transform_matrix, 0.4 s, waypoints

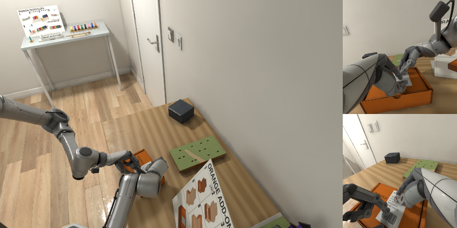R 634 -18 74, -21 64 -74, 95 31 0, 0, tips 17 42 134, 18 60 135, 7 47 80, -11 43 71. L 564 -20 80, 40 -42 -81, -91 -29 -29, 6, tips 16 -34 134, 16 -67 136, 7 -47 80, -11 -43 71. Base. Camera 497 -608 908, 30 69 -66, 90 -43 -4
right matrix: -0.234 0.950 -0.207 0.634 0.702 0.313 0.640 -0.018 0.673 0.005 -0.740 0.074; gripper: 0.000; thumb: 0.017 0.042 0.134; index: 0.018 0.060 0.135; middle: 0.007 0.047 0.080; ring: -0.011 0.043 0.071
left matrix: 0.113 -0.910 0.398 0.564 -0.857 -0.292 -0.424 -0.020 0.502 -0.293 -0.814 0.080; gripper: 0.006; thumb: 0.016 -0.034 0.134; index: 0.016 -0.067 0.136; middle: 0.007 -0.047 0.080; ring: -0.011 -0.043 0.071
base: 0.000 0.000 0.000

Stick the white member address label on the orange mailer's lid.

right matrix: -0.233 0.950 -0.207 0.633 0.704 0.312 0.638 -0.019 0.671 0.003 -0.741 0.069; thumb: 0.016 0.039 0.135; index: 0.017 0.061 0.136
left matrix: 0.075 -0.854 0.516 0.536 -0.919 -0.259 -0.296 -0.023 0.387 -0.452 -0.804 0.088; gripper: 0.000; thumb: 0.017 -0.046 0.132; index: 0.018 -0.053 0.132; middle: 0.007 -0.047 0.079; ring: -0.011 -0.044 0.070
